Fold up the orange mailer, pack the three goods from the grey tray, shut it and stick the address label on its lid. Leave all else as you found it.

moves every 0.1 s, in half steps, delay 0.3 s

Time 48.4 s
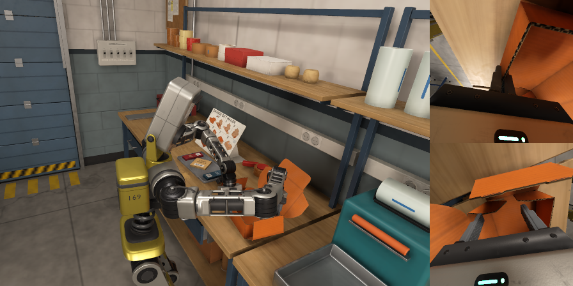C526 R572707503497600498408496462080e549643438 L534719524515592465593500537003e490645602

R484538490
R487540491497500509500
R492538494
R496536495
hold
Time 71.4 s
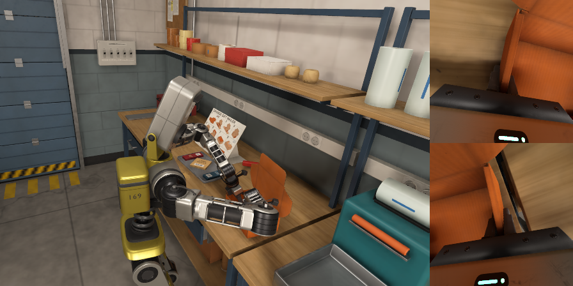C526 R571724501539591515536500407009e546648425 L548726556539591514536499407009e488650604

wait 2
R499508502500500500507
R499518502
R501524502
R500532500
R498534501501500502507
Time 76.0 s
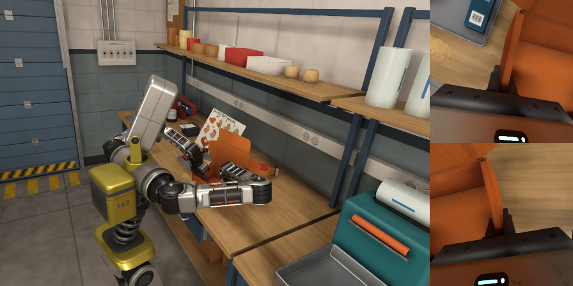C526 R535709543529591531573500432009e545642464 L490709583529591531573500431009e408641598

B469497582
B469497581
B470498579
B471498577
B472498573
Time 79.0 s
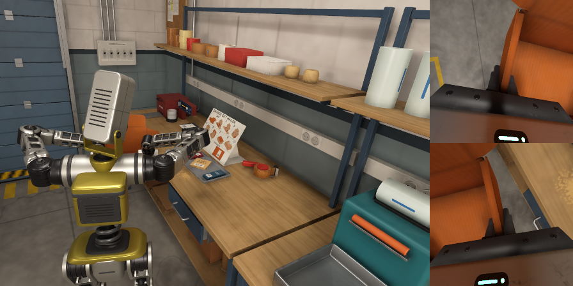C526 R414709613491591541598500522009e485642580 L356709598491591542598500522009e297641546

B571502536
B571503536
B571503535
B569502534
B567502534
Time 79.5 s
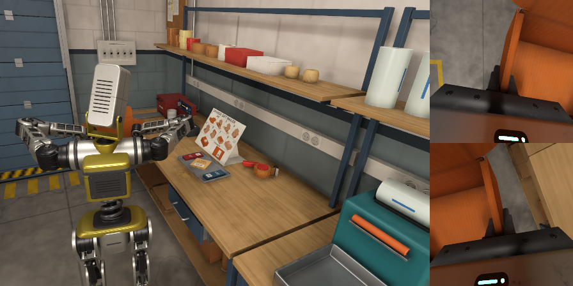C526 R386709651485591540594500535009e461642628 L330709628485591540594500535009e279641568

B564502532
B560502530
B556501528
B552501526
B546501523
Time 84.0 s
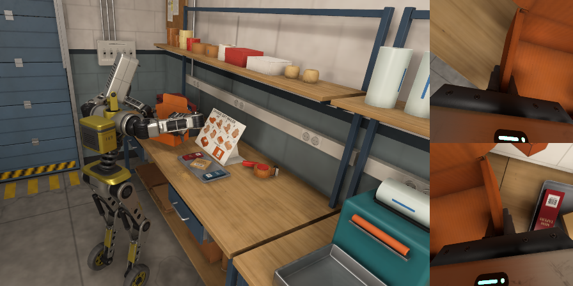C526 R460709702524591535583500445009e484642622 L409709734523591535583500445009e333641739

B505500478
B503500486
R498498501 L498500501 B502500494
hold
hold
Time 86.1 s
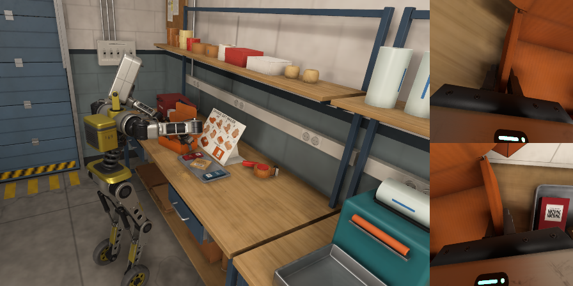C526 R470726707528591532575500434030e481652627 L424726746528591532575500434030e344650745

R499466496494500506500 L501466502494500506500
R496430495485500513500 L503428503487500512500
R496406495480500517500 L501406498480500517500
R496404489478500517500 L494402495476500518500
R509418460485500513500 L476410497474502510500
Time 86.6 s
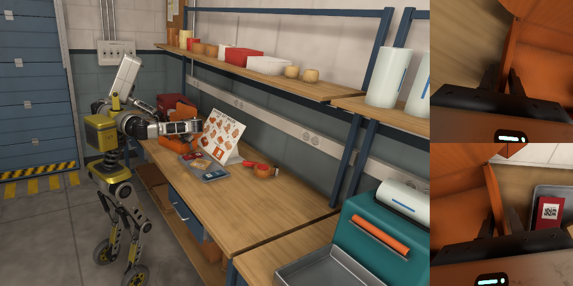C526 R470719707523593527575500434030e482647627 L424718746523593527575500434030e344646745

R525440425494502506500 L454424501471502501500
R537462403497506503500 L431444507470502497500
R539478396497508503540e519490398 L417460509470504497500
R540490392497510503540e512494390 L411474511470504497500
R542494391497510503524 L416482511472502496500
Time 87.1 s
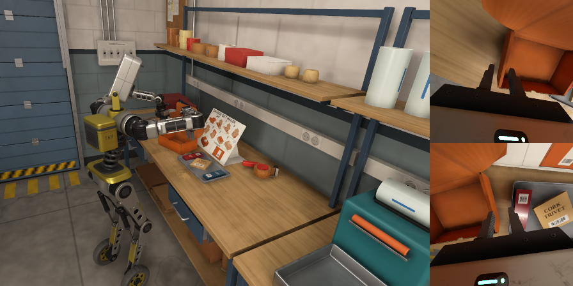C526 R474699692514598516574500433030e485639614 L415696746517598502574489434030e334639746

R541498389497510503500 L445492506482500497500
R542500391495510504500 L482500503494500500500
R544504390495510504500 L500502500
R544508390497512503500
R542510391497512503500
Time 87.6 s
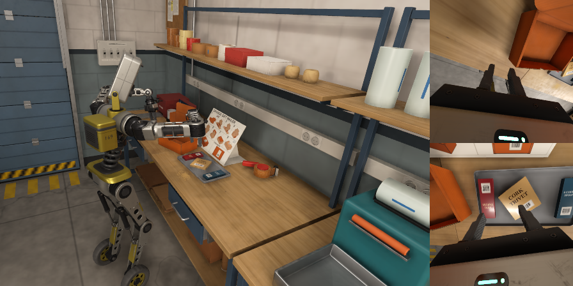C526 R484697665513598513569501427071e486640590 L398692748520596483573473436030e317641745

R540510392495510504500
R540516393495510504500
R539522396497510503500
R536534405496508501500
R530542422496506501500
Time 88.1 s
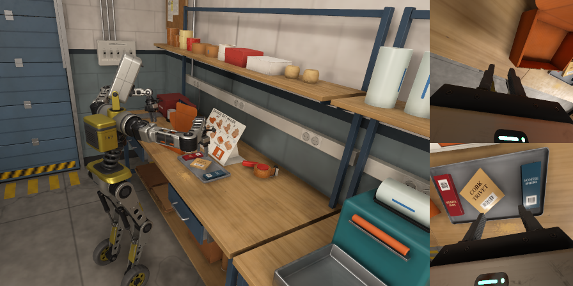C526 R496700633510599509560501420071e474648558 L399692748520597483573474436030e317642745

R518532450
R508516479
R502504493
hold
hold
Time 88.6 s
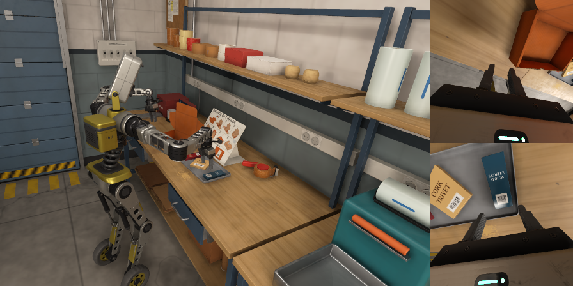C526 R502708615509599506557500418071e466652547 L399692748520597483573474436030e317642745

R501500502
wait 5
L498498499
hold
L498498499
hold
hold
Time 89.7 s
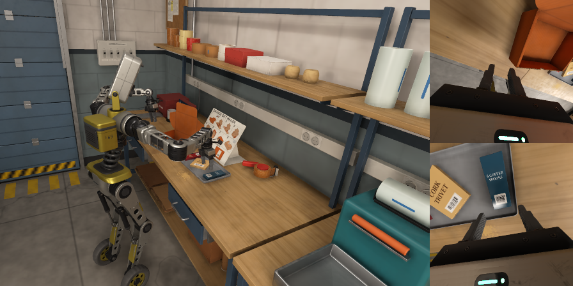C526 R502708615509599506557500418071e466652547 L398692748519597483573474436030e317641745

R519512515500500500494
R539524530
R544536533
R535542527
R525550520
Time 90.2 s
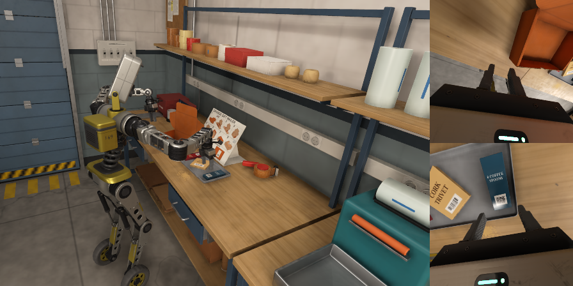C526 R504709616509599506557500418065e467652548 L398692748520597483573474436030e316641745

R517556514
R508552506
R502540501
R500524500
R500510500
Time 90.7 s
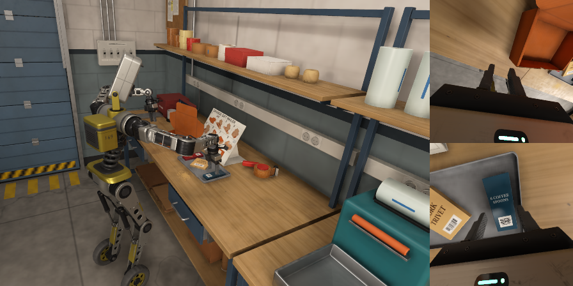C526 R513723623509599506557500418065e475651559 L398692748520597483573474436030e316641745

R500504500
hold
hold
hold
hold
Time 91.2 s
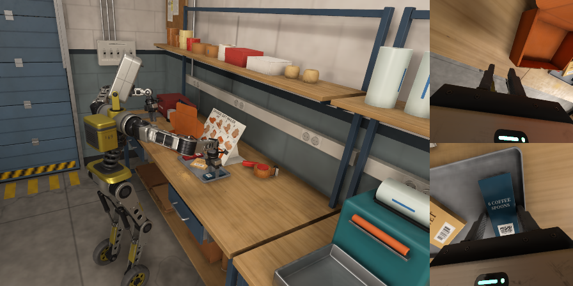C526 R513728623509599506557500418065e475651559 L398692748520597483573474436030e316641745

hold
R500500500500500500483
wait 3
R500496500500500500493
R500476500500500500504
R497450503
R479430527
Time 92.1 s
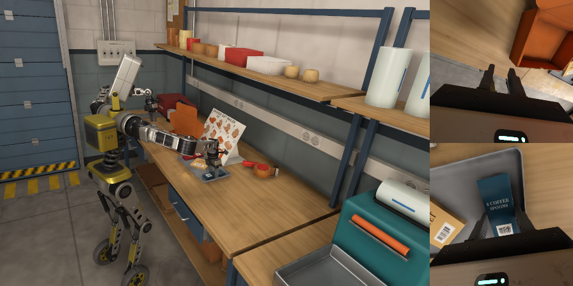C526 R513728623509599506557500418055e475651559 L398692748520597483573474436030e316641745

R459422557e513482521 Le499500498
R443436580498496501500
R435454593500494500500
R429468597501492502500
R428474600501492502500
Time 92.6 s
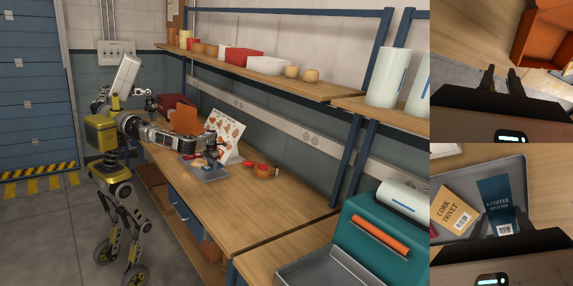C526 R508714629509599506557500418055e476649560 L398692748520597483573474436030e316641745

R428480600500492500500e527472594
R426482600500492500500e520468600
R426484600502492499500
R429486601502492501500
R429490601501492502500
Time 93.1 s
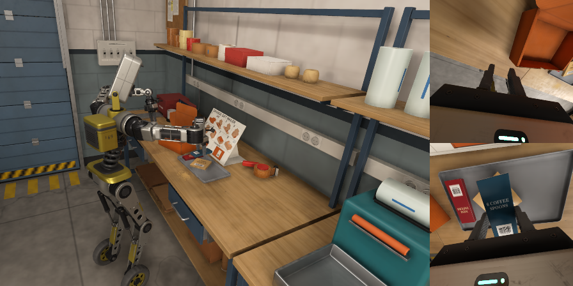C526 R488704658509599506563499422055e485641586 L398692748519597483573474436030e316642745

R426492600500492500500
R426494600502492499500e478486611
R426494600502492499500e467486611
R429496601502492499500
R427498602501492502500
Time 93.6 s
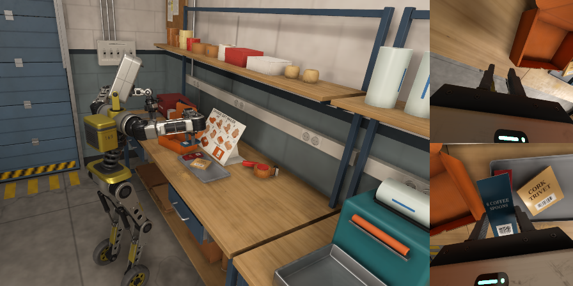C526 R470702684508599506568499426055e485638611 L398692748519597483573474436030e316641745

R427500602501492502500
R428502600502492499500
R433508594502494499500
R442514583502496499500
R463512555
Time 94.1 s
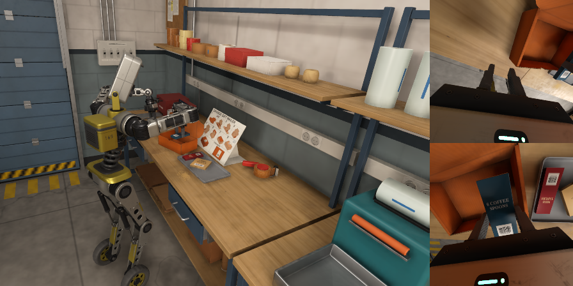C526 R450701712507600507573500432055e473637641 L398692748519597483573474436030e316641745

R485504526
R500500506
R502500501
hold
hold
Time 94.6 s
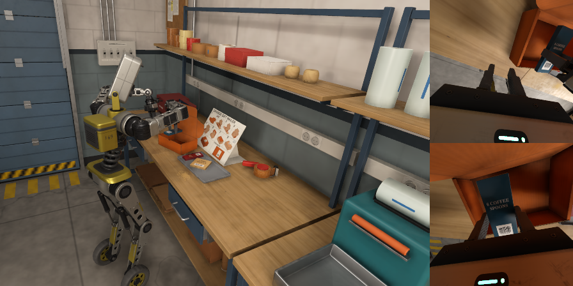C526 R437704730507599508575500434055e458641658 L398692748520597483573474436030e316641745

hold
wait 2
R506512505
R509530510
R507554510
R507570508
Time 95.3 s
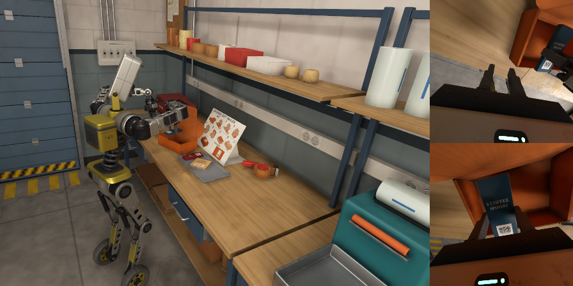C526 R437704730507599508575500434055e457642658 L398692748520597483573474436030e316641745

R507578508
R506576506
R504556505
R503534503502500499510
R502516499
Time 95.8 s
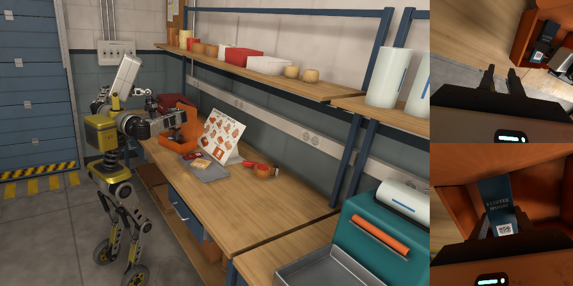C526 R439721732507599508575500434055e455653661 L398692748520597483573474436030e316641745

R500504500
hold
R498492499
R494458494
R491420490
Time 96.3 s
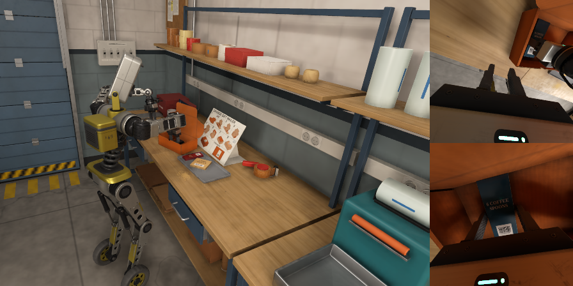C526 R440728733507599508575500434065e454655661 L398692748520597483573474436030e316641745

R490402486
R492404481498500501500
R513416454498502501500e537440464
R535434424498508501500
R554458402500512500500
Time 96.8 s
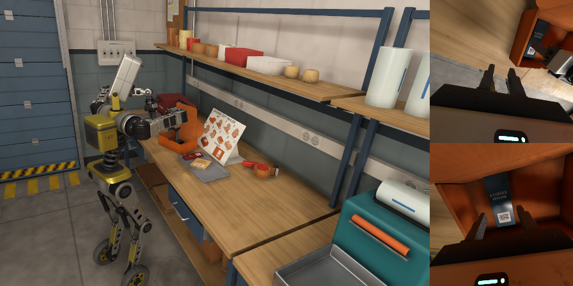C526 R438713731507599509575500434065e457647659 L398692748520597483573474436030e316641745

R559480392500516500500
R560496388498518501500
R560504388498518501500
R560514388498518501500
R559524392498518501500
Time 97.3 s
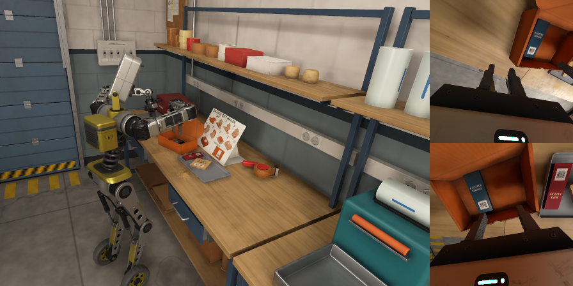C526 R449698707508599508568501427065e476635635 L398692748520597483573474436030e316641745

R552542403498516501500
R540552421498512501500e518518421
R525540451e507512456
R512518478498502501500
hold
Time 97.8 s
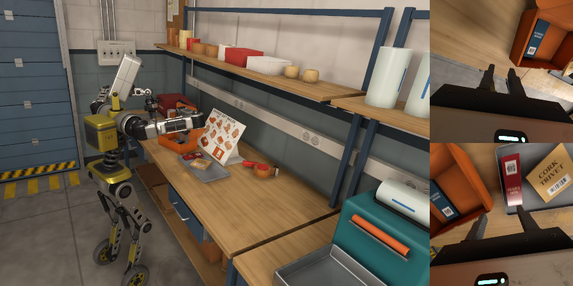C526 R462703681509599507557501418065e485638611 L398692748520597483573474436030e316641745

hold
R500502500
hold
hold
hold
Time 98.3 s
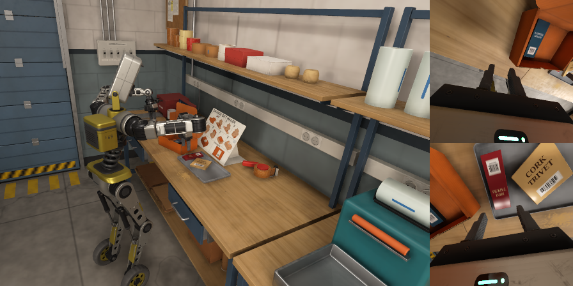C526 R466708674508599506555500416065e486639605 L398692748520597483573474436030e316641745

R517512509499502498494
R532526517
R532536517500500500500
R524542516
R516546510
R510548505
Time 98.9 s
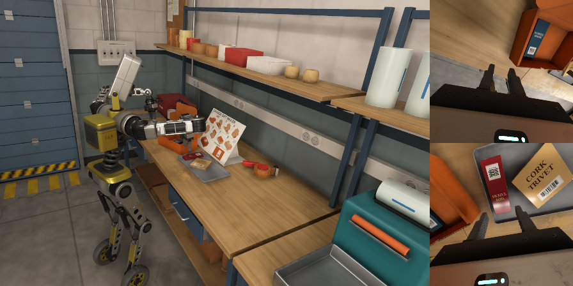C526 R469711676509599505554499416059e486641606 L398692748520597483573474436030e316641745

R504542501
R500534500
R501522498
R503514497
R503516497
